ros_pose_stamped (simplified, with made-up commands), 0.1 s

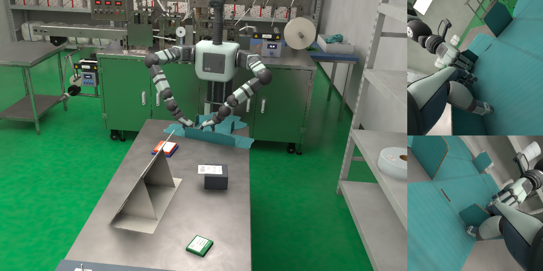R 425 -73 815, 0 0 -100, -6 100 0, 0, tips 13 33 104, 17 44 105, 4 42 104, -10 40 102. L 436 53 832, 0 -3 -100, 1 100 -3, 64, tips 13 -1 105, 18 -76 106, 3 -79 105, -10 -77 103. Base. Camera 2410 544 1814, -87 -23 -44, -27 96 3
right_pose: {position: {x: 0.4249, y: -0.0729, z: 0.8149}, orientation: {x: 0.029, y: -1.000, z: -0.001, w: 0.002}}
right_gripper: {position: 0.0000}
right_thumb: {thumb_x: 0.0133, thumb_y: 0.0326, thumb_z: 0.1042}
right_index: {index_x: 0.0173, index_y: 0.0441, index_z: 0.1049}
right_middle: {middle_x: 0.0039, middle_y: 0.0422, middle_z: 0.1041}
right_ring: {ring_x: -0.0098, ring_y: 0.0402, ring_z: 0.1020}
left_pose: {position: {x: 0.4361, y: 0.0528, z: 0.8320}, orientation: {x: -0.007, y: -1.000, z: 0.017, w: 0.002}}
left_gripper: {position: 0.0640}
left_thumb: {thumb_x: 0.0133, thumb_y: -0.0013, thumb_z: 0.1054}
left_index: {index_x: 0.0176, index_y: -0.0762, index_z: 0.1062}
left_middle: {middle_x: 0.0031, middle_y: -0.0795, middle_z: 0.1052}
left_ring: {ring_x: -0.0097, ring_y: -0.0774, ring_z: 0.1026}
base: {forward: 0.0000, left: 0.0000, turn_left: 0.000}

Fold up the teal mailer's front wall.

right_pose: {position: {x: 0.4260, y: -0.0751, z: 0.8023}, orientation: {x: 0.027, y: -1.000, z: 0.002, w: 0.001}}
right_thumb: {thumb_x: 0.0141, thumb_y: 0.0455, thumb_z: 0.0993}
right_index: {index_x: 0.0169, index_y: 0.0371, index_z: 0.1020}
right_middle: {middle_x: 0.0040, middle_y: 0.0394, middle_z: 0.1030}
right_ring: {ring_x: -0.0097, ring_y: 0.0393, ring_z: 0.1017}
left_pose: {position: {x: 0.4354, y: 0.0563, z: 0.8844}, orientation: {x: 0.002, y: -1.000, z: 0.020, w: 0.000}}
left_gripper: {position: 0.0076}
left_thumb: {thumb_x: 0.0153, thumb_y: -0.0453, thumb_z: 0.0974}
left_index: {index_x: 0.0166, index_y: -0.0522, index_z: 0.1042}
left_middle: {middle_x: 0.0031, middle_y: -0.0655, middle_z: 0.1042}
left_ring: {ring_x: -0.0107, ring_y: -0.0744, ring_z: 0.1016}
base: {forward: 0.0001, left: 0.0001, turn_left: 0.000}
